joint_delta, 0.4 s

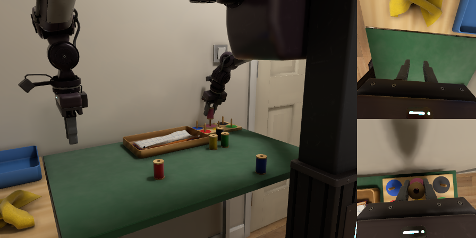R joints 66 25 -87 57 -46 -23 107, 677 -165 860, 43 3 -90, 7 -100 0, 32. L joints 94 115 -109 116 -71 -9 3, 272 506 953, 10 0 -100, 99 6 10, 32. Torso joints 818. Base. Camera -472 554 1164, 88 -42 -24, -44 -90 -2

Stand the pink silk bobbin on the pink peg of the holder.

R492490497482514504490496 B500500500
